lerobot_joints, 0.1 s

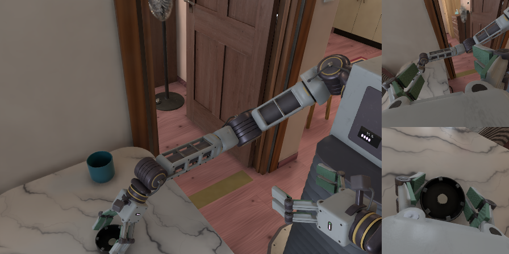R joints 48 20 -30 61 -146 54 3, 865 -249 36, 69 15 -71, 21 -98 0, 91. L joints 36 26 -12 116 -79 79 -31, 502 45 362, 1 -97 -23, -100 -2 3, 112. Torso joints 244. Camera 913 337 850, -38 -70 -60, -88 47 1
{"right_j1.pos": 48.5, "right_j2.pos": 20.2, "right_j3.pos": -30.3, "right_j4.pos": 60.7, "right_j5.pos": -146.5, "right_j6.pos": 53.9, "right_j7.pos": 2.7, "right_grip.pos": 81, "left_j1.pos": 35.7, "left_j2.pos": 26.2, "left_j3.pos": -12.4, "left_j4.pos": 115.7, "left_j5.pos": -78.6, "left_j6.pos": 79.2, "left_j7.pos": -31.1, "left_grip.pos": 100, "t1.pos": 243.5}

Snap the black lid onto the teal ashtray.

{"right_j1.pos": 48.7, "right_j2.pos": 20.8, "right_j3.pos": -28.4, "right_j4.pos": 62.7, "right_j5.pos": -146.4, "right_j6.pos": 56.6, "right_j7.pos": 1.9, "right_grip.pos": 73, "left_j1.pos": 35.8, "left_j2.pos": 26.2, "left_j3.pos": -12.4, "left_j4.pos": 115.8, "left_j5.pos": -78.6, "left_j6.pos": 79.2, "left_j7.pos": -31.1, "left_grip.pos": 100, "t1.pos": 243.3}
